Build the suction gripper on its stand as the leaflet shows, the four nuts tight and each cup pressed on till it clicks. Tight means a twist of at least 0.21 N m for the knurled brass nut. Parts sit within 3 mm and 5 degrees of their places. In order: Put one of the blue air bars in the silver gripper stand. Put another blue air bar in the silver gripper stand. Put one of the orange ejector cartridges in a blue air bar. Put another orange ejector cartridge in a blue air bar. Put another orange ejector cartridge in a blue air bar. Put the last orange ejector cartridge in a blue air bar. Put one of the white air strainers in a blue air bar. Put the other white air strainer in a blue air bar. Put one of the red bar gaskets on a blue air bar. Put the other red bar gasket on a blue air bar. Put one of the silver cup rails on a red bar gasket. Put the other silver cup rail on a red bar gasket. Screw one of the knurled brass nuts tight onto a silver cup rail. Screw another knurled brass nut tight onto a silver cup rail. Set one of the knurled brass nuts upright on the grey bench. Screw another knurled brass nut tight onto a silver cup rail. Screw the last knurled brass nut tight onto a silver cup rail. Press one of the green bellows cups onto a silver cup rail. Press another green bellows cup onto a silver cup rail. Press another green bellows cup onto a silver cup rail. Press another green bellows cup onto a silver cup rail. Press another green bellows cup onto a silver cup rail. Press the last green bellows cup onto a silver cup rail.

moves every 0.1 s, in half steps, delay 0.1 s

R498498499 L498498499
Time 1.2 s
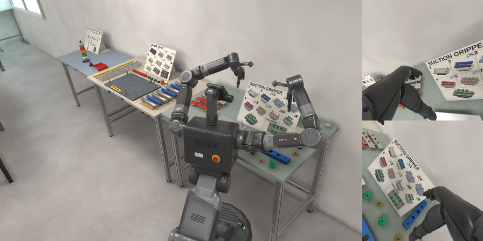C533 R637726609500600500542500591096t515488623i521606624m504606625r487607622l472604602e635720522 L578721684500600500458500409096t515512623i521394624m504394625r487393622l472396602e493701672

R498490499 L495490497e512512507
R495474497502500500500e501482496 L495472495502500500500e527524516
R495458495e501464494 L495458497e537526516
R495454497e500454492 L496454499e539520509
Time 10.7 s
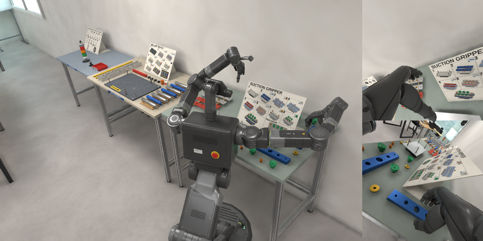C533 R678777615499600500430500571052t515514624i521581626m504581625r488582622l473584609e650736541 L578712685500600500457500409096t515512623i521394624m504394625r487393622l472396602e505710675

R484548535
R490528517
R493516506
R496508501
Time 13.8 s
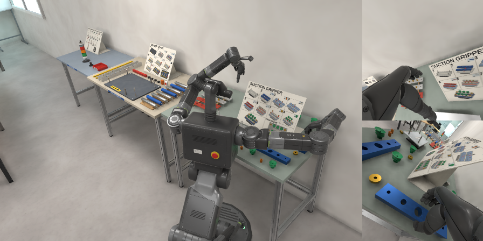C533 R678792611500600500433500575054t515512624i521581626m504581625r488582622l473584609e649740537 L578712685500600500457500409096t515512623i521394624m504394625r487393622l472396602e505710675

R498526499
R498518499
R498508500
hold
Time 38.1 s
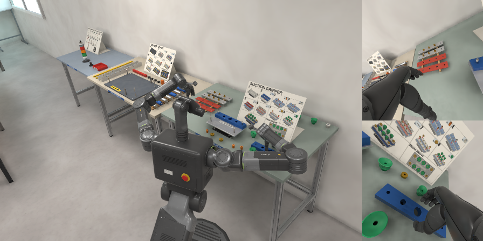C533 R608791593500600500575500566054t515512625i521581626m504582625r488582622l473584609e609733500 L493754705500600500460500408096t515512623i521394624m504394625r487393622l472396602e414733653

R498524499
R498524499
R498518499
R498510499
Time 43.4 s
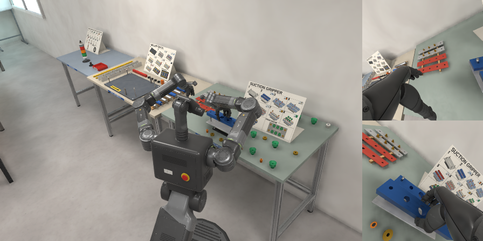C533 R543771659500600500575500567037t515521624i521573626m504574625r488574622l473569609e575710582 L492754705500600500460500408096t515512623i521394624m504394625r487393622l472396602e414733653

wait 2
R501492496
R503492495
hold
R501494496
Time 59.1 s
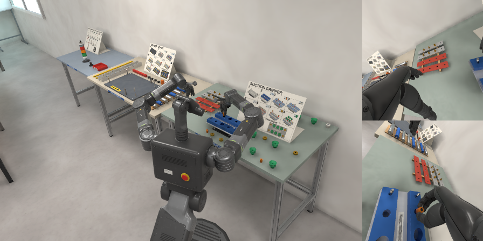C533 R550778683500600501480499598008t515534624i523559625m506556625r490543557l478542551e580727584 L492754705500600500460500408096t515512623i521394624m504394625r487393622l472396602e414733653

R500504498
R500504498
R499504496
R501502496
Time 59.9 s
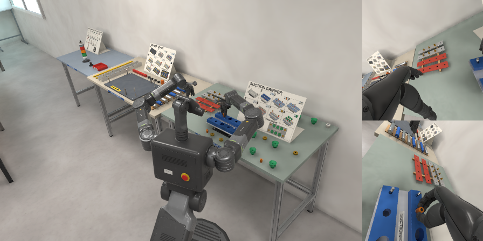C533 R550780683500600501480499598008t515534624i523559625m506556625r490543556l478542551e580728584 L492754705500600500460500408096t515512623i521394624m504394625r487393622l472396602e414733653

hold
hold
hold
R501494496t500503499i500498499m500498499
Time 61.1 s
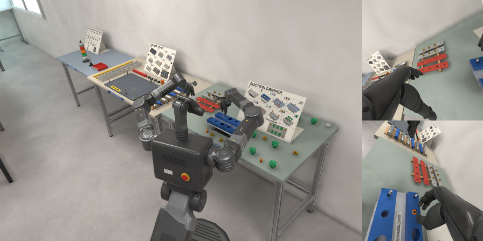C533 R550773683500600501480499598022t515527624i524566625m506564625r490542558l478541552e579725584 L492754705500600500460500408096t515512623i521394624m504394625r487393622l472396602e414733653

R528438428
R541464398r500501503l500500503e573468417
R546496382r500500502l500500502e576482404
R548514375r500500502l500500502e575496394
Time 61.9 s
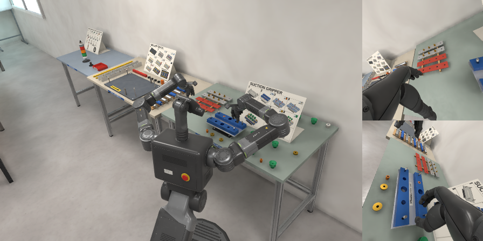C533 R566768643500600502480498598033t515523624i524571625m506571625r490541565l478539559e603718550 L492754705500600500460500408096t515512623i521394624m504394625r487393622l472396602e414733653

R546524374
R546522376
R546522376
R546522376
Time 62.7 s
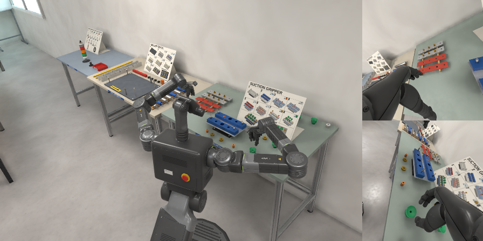C533 R585777592500600501480499598033t515523624i524571625m506571625r490540566l478539559e609736496 L493754705500600500460500408096t515512623i521394624m504394625r487393622l472396602e414733653

R531536413
R520542444
R508542471
R502532491
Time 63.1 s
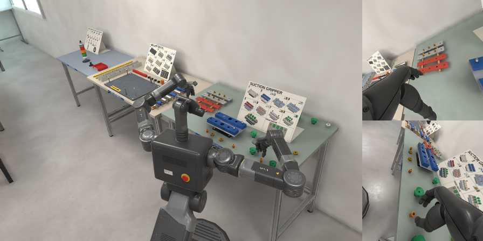C533 R591785577500600500480500598033t515523624i524571625m506571625r490540566l478539559e600745477 L493754705500600500460500408096t515512623i521394624m504394625r487393622l472396602e414733653

R500520498e495506497
R498510500e500506498
R498504499e498508500
R498502499e500502500
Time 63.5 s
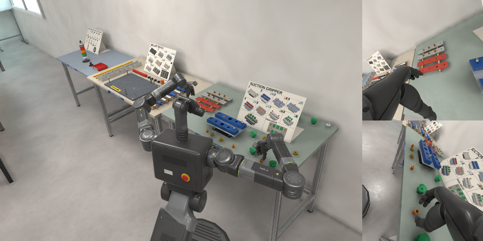C533 R591790576500600500480500598033t515523624i524571625m506571625r490540566l478539559e599746476 L493754705500600500460500408096t515512623i521394624m504394625r487393622l472396602e414733653

hold
hold
hold
hold
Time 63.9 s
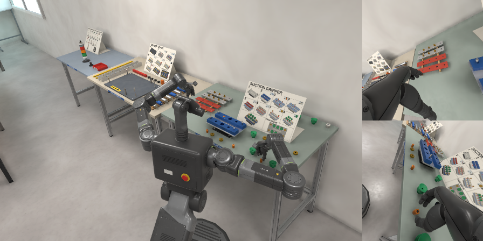C533 R591790576500600500480500598033t515523624i524571625m506571625r490540566l478539559e599746476 L493754705500600500460500408096t515512623i521394624m504394625r487393622l472396602e414733653

hold
hold
hold
R496500501
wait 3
R498510500t500504500i500495500m500495500
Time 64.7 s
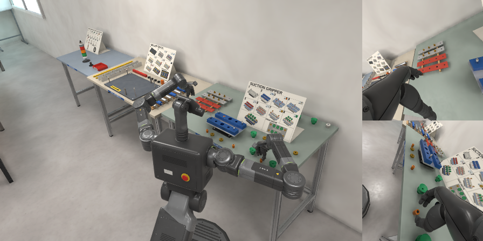C533 R591790577500600500480500598033t515523624i524571625m506571625r490540566l478539559e599746476 L493754705500600500460500408096t515512623i521394624m504394625r487393622l472396602e414733653

R498522500500498500500
R498528500t500504500m500495500
R498524500t500504500i500495500m500495500
R498516500i500495500m500495500
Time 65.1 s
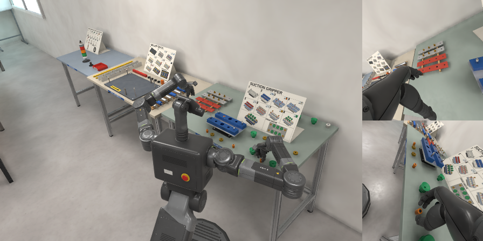C533 R591795577500600500479500598024t515527624i524566625m506566625r490540566l478539559e599746476 L493754705500600500460500408096t515512623i521394624m504394625r487393622l472396602e414733653

R500506500t500504500i500495500m500495500
Rt500504500i500495500m500495500
R498500499t500504500i500495500m500495500
Rt500504500i500495500m500495500
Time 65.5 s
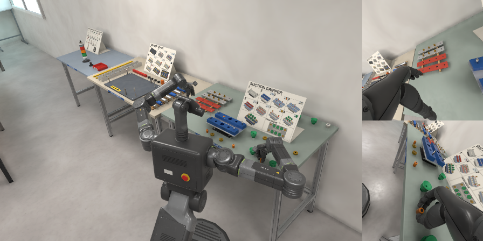C533 R591797577500600500479500598013t515531624i524560625m506560626r490540566l478539559e600746476 L493754705500600500460500408096t515512623i521394624m504394625r487393622l472396602e414733653

R498498499t500504500i500495500m500494500
Rt500499500i500494500m500500499
Rt500504499i499498499m500498498
Rt501510497i499498498m500496497r500500497l501500498
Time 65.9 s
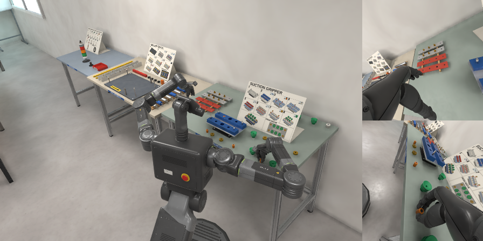C533 R591797577500600500479500598010t515531625i524555626m506557626r490540566l478539559e599746476 L492754705500600500460500408096t515512623i521394624m504394625r487393622l472396602e414733653

Rm500497499
R498494500t501507498r500500497l501500497
R497468503r500500497
R495440512t500505499r500500497l500500498
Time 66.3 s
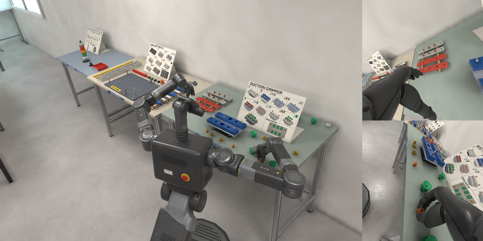C533 R591796577500600500479500598009t516533624i524557625m506557625r490540563l479540557e599746476 L493754705500600500460500408096t515512623i521394624m504394625r487393622l472396602e414733653

R489428540l500500498
R480430571
R473444595r500501498l500501498
R469458604
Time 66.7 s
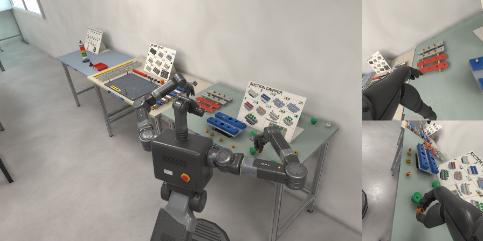C533 R588782587500600500479500598009t516533624i524557625m506557625r490540560l479540554e604741485 L493754705500600500460500408096t515512623i521394624m504394625r487393622l472396602e414733653

R470466606
R470468606t500507498m500496499r500501499e517446615
R469468604t500508497i499496499m500496498l500501499
R470468606t500509497r500501498
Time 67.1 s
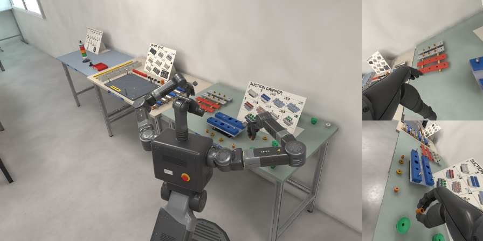C533 R582776610500600499479501598009t516533624i524557625m507557626r490541559l479541553e611730509 L493754705500600500460500408096t515512623i521394624m504394625r487393622l472396602e414733653

R468470606l500501498
R468470608t500508498r499501498
R470470606
R470468606e467472604
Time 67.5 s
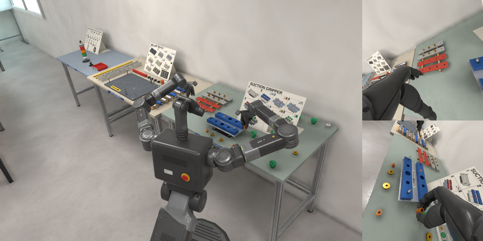C533 R576770632499600499479501598008t516533624i524556625m507557625r490542557l478542551e609722532 L492754705500600500460500408096t515512623i521394624m504394625r487393622l472396602e414733653

R471472604
R471478604
R475504594
R478526581504502499500
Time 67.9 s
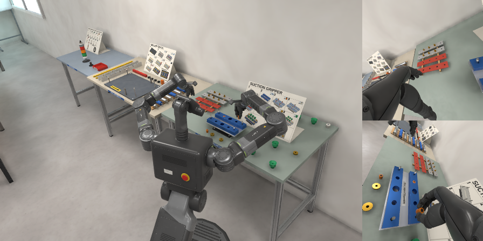C533 R570765654499600499479501598008t515533624i524556625m507557625r490542556l478542551e602718554 L492754705500600500460500408096t515512623i521394624m504394625r487393622l472396602e414733653

R489544548
R495550515e493520522
R501538498e501510504
R501522496e502508500
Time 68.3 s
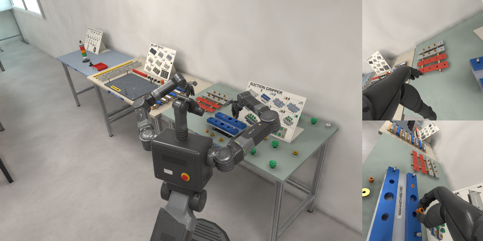C533 R567774663500600500480500598008t516533624i524556625m507557625r490542556l478542551e597722565 L492754705500600500460500408096t515512623i521394624m504394625r487393622l472396602e414733653

R503510497
R501504498
R501504496
hold
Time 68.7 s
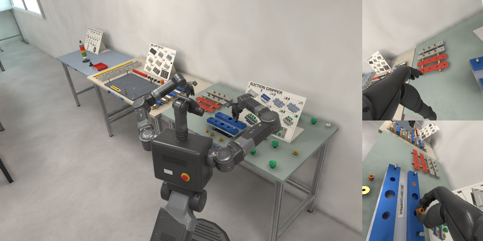C533 R567777663500600501480499598008t516533624i524556625m507557625r490542556l478542551e597723565 L492754705500600500460500408096t515512623i521394624m504394625r487393622l472396602e414733653

hold
R500498498
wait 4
R501498496
hold
hold
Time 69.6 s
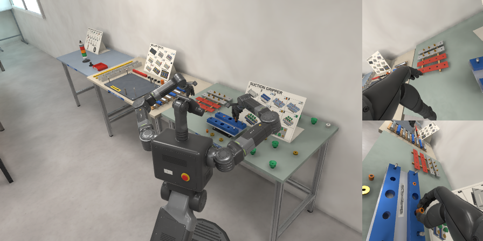C533 R568777663500600501480499598008t516533624i524556625m507557625r490542556l478542551e597723564 L492754705500600500460500408096t515512623i521394624m504394625r487393622l472396602e414733653

hold
R501498496500500498500
R501500494499498496500
R501502494501498496500
R501504494
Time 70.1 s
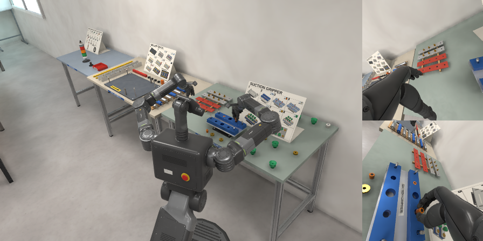C533 R568777662502600500479500598008t515533624i524556625m507557625r490542556l478542551e597723564 L492754705500600500460500408096t515512623i521394624m504394625r487393622l472396602e414733653

R501504496
R501504498
R500504498
R500504498
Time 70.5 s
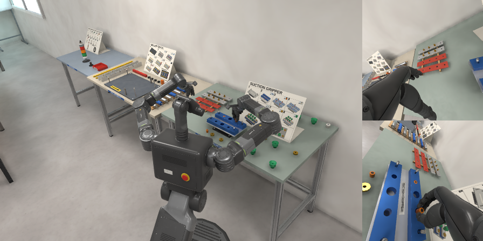C533 R568779662502600501479500598008t515533624i524556625m507557625r490542556l478542551e597723564 L492754705500600500460500408096t515512623i521394624m504394625r487393622l472396602e414733653

R500504498
hold
R500506498
R500498498
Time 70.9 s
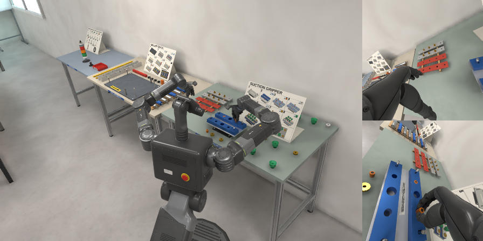C533 R568779662502600501479499598008t516533624i524556625m507557625r490542556l478542551e597724564 L492754705500600500460500408096t515512623i521394624m504394625r487393622l472396602e414733653

hold
hold
hold
hold
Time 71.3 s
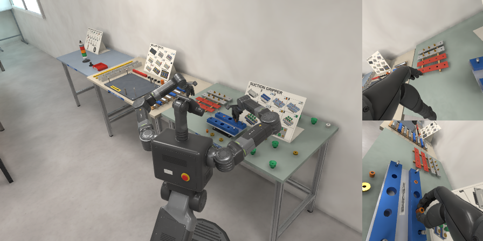C533 R568779662502600501479500598008t515533624i524556625m507557625r490542556l478542551e597724564 L492754705500600500460500408096t515512623i521394624m504394625r487393622l472396602e414733653

hold
R501496498502500501500
R501492498505502505500
R501492498506502507500
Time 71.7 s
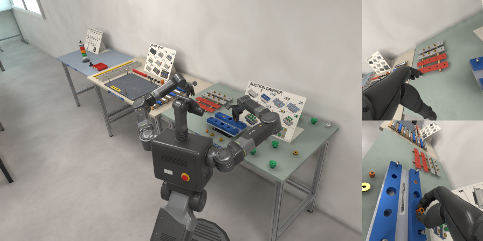C533 R568779662501600502479499598008t515533624i524556625m507557625r490542556l478542551e598724564 L492754705500600500460500408096t515512623i521394624m504394625r487393622l472396602e414733653

hold
hold
hold
R500500498
R499504496
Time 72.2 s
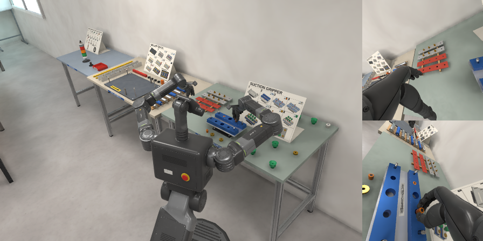C533 R568778662499600504480496598008t515533624i524556625m507557625r490542556l478542551e599724563 L492754705500600500460500408096t515512623i521394624m504394625r487393622l472396602e414733653

R499504496
R500504498
hold
R501502498
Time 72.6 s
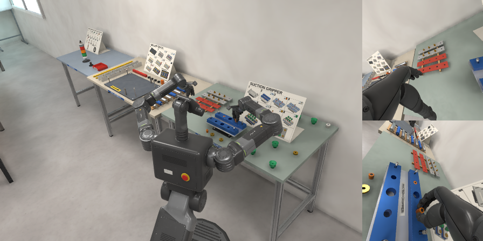C533 R568779662499600504480496598008t515533624i524556625m507557625r490542556l478542551e599725563 L492754705500600500460500408096t515512623i521394624m504394625r487393622l472396602e414733653

R501504496t500505499i499497499m499497500r500501500
R501506496r500500501l501499501
R500504498
hold
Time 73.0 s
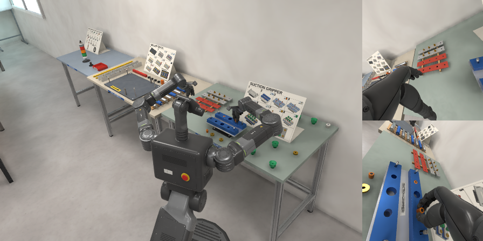C533 R568780662499600504480496598009t515533624i524557625m506557626r490542557l478541552e599725563 L492754705500600500460500408096t515512623i521394624m504394625r487393622l472396602e414733653

hold
R501496496t500504499i500498499m500498499l500500501
R501494496t500501500i500499500m500499500l500500501
R500490498t500499500i500501500m500501500l500500499
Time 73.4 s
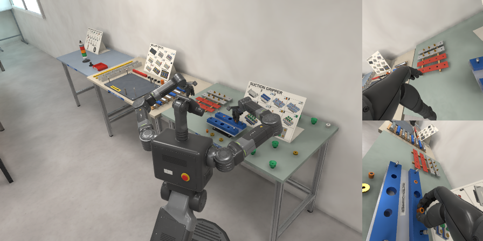C533 R568780662499600504480496598009t515533624i524557625m506557626r490542557l478541552e599726563 L492754705500600500460500408096t515512623i521394624m504394625r487393622l472396602e414733653

R500488498t500498500m500501500l500500499
R500482498t500498500i500502500m500502500
R499476496t500498500i500503500m500503500
R497456488500498500500t500495500i500507500m500507500r500500501l501500501
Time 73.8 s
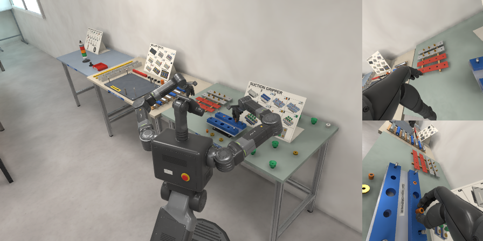C533 R568778662499600504480496598013t515531625i524559626m506559626r490542557l478541552e599725563 L492754705500600500460500408096t515512623i521394624m504394625r487393622l472396602e414733653

R493442473t500490500i500512500m500512499r500500503l501499504
R484446434500494500500t500493500r500499504l500499503e519468450 Le504500501
R474464393498492500500l501498504e530470421
R468482366498490499500r500500502l501498503
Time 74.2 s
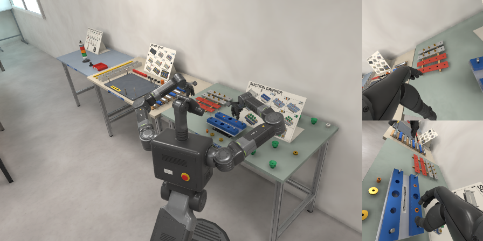C533 R566768654499600504477496597032t515523625i524570626m506570625r490541561l478540555e600720557 L492754705500600500460500408096t515512623i521394624m504394625r487393622l472396602e414733653

R467498360496488499500r500500502l501499503
R465516362496486499500r500500502
R468534374496486499500r500500502e523518414
R475560403496488501500r500500502l500500501e515526441
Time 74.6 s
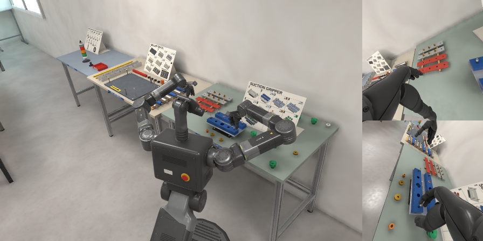C533 R559769626500600502469498595034t515522625i524571626m506571625r490541563l479538558e608720537 L492754705500600500460500408096t515512623i521394624m504394625r487393622l472396602e414733653

R484582440496490501500e513536468
R492580473496494501500l500501501e507532496
R496566491498496500500r500499501
R498542499
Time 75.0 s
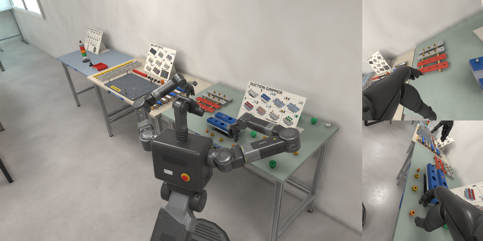C533 R556785615500600500464500593034t515522625i524571626m506571625r490541565l479539559e610726529 L492754705500600500460500408096t515512623i521394624m504394625r487393622l472396602e414733653

R500522498r500499501
R499510496
R500504498
R498502499
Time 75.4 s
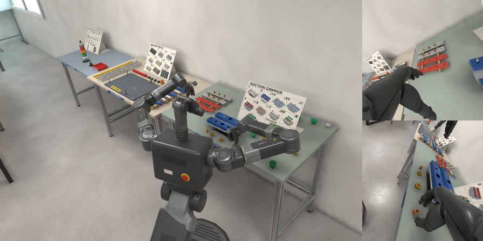C533 R556790615500600500463500593034t515522625i524571626m506571625r490540566l479539559e611728529 L492754705500600500460500408096t515512623i521394624m504394625r487393622l472396602e414733653

hold
hold
R500498498
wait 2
R500512500t500506500i500494500m500495500
R499524502
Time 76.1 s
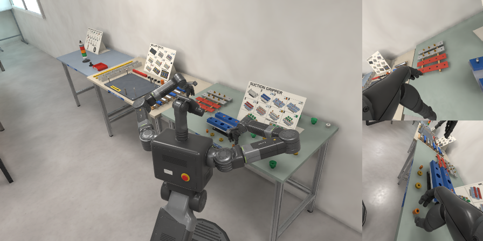C533 R556790615500600500463500593034t515522625i524571626m506571625r490540566l479539559e611728530 L492754705500600500460500408096t515512623i521394624m504394625r487393622l472396602e414733653

R499530502i500494500m500495500
R500524500t500505500i500494500m501495500
R500516498t500505500i500494500m501495500
R500508498i500494500m500495500
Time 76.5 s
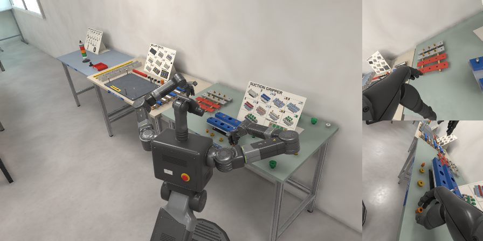C533 R556796616500600500463500593019t515529625i524563626m506565625r490540566l479539559e611731531 L492754705500600500460500408096t515512623i521394624m504394625r487393622l472396602e414733653

Rt500505500i500494500m500495500
Rt500505500i500494500m500495500
Rt500505500i500493500m500495500
Rt500500499i499499499
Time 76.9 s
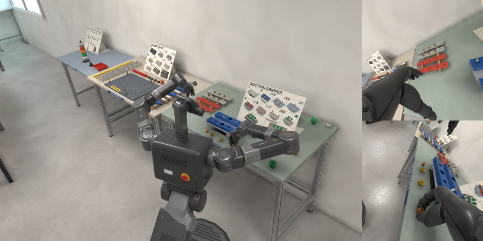C533 R556797616500600500463500593010t515533625i525557626m507559626r490540566l479539559e611732531 L492754705500600500460500408096t515512623i521394624m504394625r487393622l472396602e414733653

Rt500506498i499496498m500498499
Rt501511496i498495497m500497497r500500497l500500498
Rt501512497m500497498l501500497
Rr500500497
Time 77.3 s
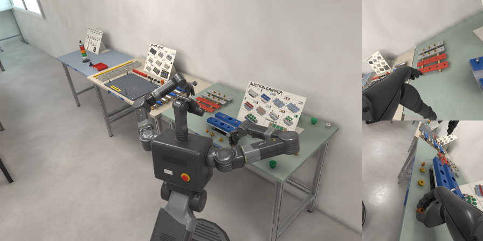C533 R556797616500600500463500593008t515534624i524556626m507558625r490540565l479539558e611732531 L492754705500600500460500408096t515512623i521394624m504394625r487393622l472396602e414733653

R500494498r500500497l501501497
R500468500t501509497r500500497
R499438502m499495498l500500498e495466497
R496414517500504498500r500500497l500500498
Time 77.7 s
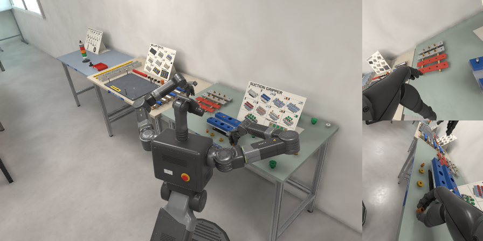C533 R556793616500600500463500593008t515535624i524557626m507559625r490540561l479540555e611731531 L492754705500600500460500408096t515512623i521394624m504394625r487393622l472396602e414733653

R494404536500508498500
R492412560498512500500
R490424578500512500500m500496498r500501498l500501498
R489438593500514500500
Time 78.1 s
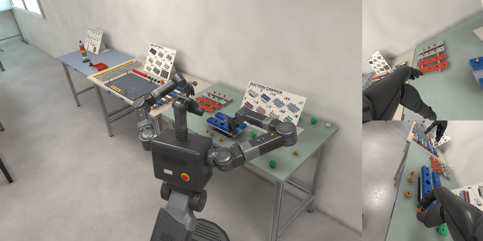C533 R555775625500600499469501595008t515534624i524556626m506558625r490540559l479540553e609722536 L492754705500600500460500408096t515512623i521394624m504394625r487393622l472396602e414732653

R488452595500514500500e460464584
R487480592500512500500r500501499l500501499
R490510578502510500500
R495534547502508500500
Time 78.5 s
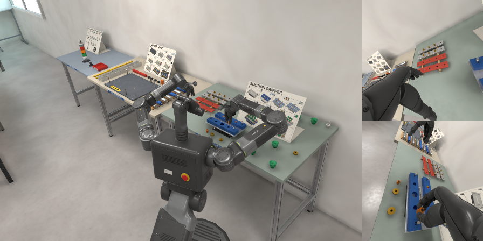C533 R552768644500600498478501597008t515534624i524556626m506558625r490541557l478542551e601715552 L492754705500600500460500408096t515512623i521394624m504394625r487393622l472396602e414733653

R499546515r499501499
R501538498
R501524496
R501510498
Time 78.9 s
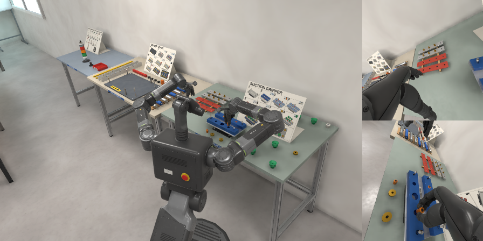C533 R552776649500600499480501598008t515534624i524556626m506558625r490542556l478542551e599718559 L492754705500600500460500408096t515512623i521394624m504394625r487393622l472396602e414733653

R500506498
R500502498
hold
hold
hold
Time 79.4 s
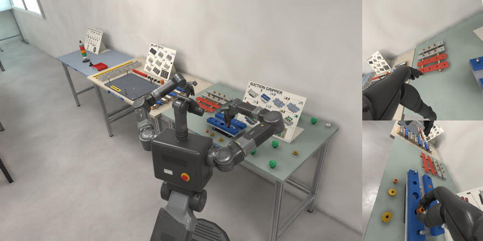C533 R552777649500600499480501598008t515534624i524556626m506558625r490542556l478542551e599719559 L492754705500600500460500408096t515512623i521394624m504394625r487393622l472396602e414733653

R499500496502500500500
R499502494
R499502494501500498500
R499502496
R500504498
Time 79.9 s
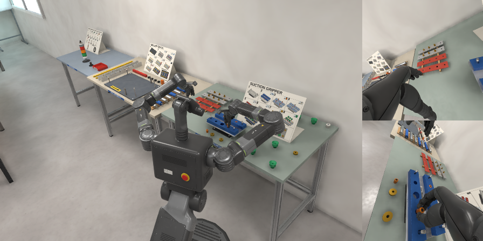C533 R552778648501600500480500598008t515534624i524556626m506558625r490542556l478542551e600720558 L492754705500600500460500408096t515512623i521394624m504394625r487393622l472396602e414733653

R500506498
R500504498
R500502498
R500502498
